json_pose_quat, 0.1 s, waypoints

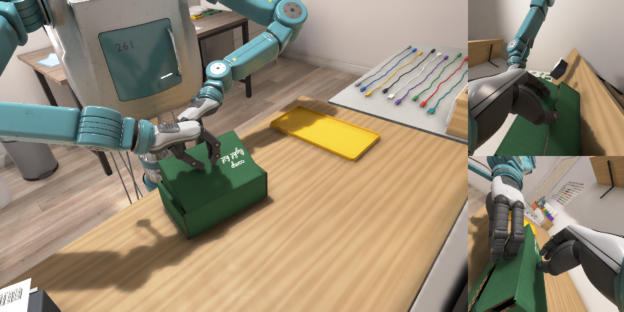R 498 -35 137, 10 39 -91, 23 88 41, 14, tips 14 33 125, 21 61 125, 5 61 125. L 410 -29 103, 41 -35 -84, -32 81 -50, 41, tips 15 -18 125, 21 -75 126, 4 -74 125. Base. Camera 989 -256 537, -69 41 -60, 56 82 -8
{"right": {"position": [0.498, -0.035, 0.137], "rotation": [0.026, 0.124, 0.970, 0.206], "gripper": 0.014, "thumb": [0.014, 0.033, 0.125], "index": [0.021, 0.061, 0.125], "middle": [0.005, 0.061, 0.125]}, "left": {"position": [0.410, -0.029, 0.103], "rotation": [0.166, -0.214, 0.936, -0.227], "gripper": 0.041, "thumb": [0.015, -0.018, 0.125], "index": [0.021, -0.075, 0.126], "middle": [0.004, -0.074, 0.125]}, "base": [0.000, 0.000, 0.000]}

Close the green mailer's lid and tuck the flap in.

{"right": {"position": [0.492, -0.034, 0.126], "rotation": [0.024, 0.124, 0.970, 0.207], "gripper": 0.016, "thumb": [0.018, 0.031, 0.125], "index": [0.020, 0.061, 0.125]}, "left": {"position": [0.408, -0.029, 0.087], "rotation": [0.159, -0.213, 0.929, -0.257], "gripper": 0.042, "thumb": [0.015, -0.019, 0.125], "middle": [0.004, -0.076, 0.126]}, "base": [0.000, 0.000, -0.001]}
